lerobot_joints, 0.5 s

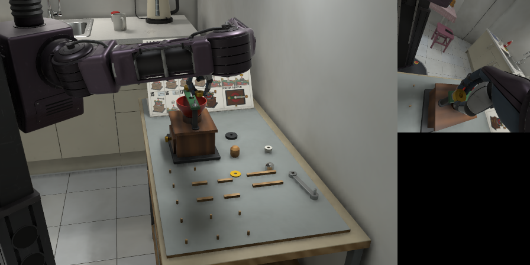R joints 105 54 -107 98 133 -71 -73, 439 -156 240, 0 0 -100, -30 95 0, 20, tips 12 23 104, 21 57 105, 5 56 105, -9 36 47, -18 35 43. Torso joints 688. Base. Camera -318 -889 656, 63 62 -46, 70 -72 0
{"j1.pos": 104.8, "j2.pos": 54.3, "j3.pos": -107.0, "j4.pos": 98.3, "j5.pos": 133.1, "j6.pos": -70.6, "j7.pos": -73.4, "grip.pos": 25, "thumb_x.pos": 12.5, "thumb_y.pos": 23.4, "thumb_z.pos": 104.4, "index_x.pos": 20.7, "index_y.pos": 56.6, "index_z.pos": 105.3, "middle_x.pos": 4.8, "middle_y.pos": 55.6, "middle_z.pos": 104.8, "ring_x.pos": -8.9, "ring_y.pos": 35.6, "ring_z.pos": 47.2, "little_x.pos": -18.3, "little_y.pos": 35.1, "little_z.pos": 42.8, "t1.pos": 687.6, "forward.pos": 0.0, "left.pos": 0.0, "turn_left.pos": 0.0}

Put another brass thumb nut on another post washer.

{"j1.pos": 102.9, "j2.pos": 47.8, "j3.pos": -106.0, "j4.pos": 94.5, "j5.pos": 135.1, "j6.pos": -76.3, "j7.pos": -83.1, "grip.pos": 7, "thumb_x.pos": 13.7, "thumb_y.pos": 34.6, "thumb_z.pos": 101.7, "index_x.pos": 19.3, "index_y.pos": 50.5, "index_z.pos": 103.9, "middle_x.pos": 4.7, "middle_y.pos": 51.5, "middle_z.pos": 103.3, "ring_x.pos": -8.4, "ring_y.pos": 35.1, "ring_z.pos": 46.9, "little_x.pos": -17.8, "little_y.pos": 34.3, "little_z.pos": 43.3, "t1.pos": 688.0, "forward.pos": 0.0, "left.pos": 0.0, "turn_left.pos": 0.0}
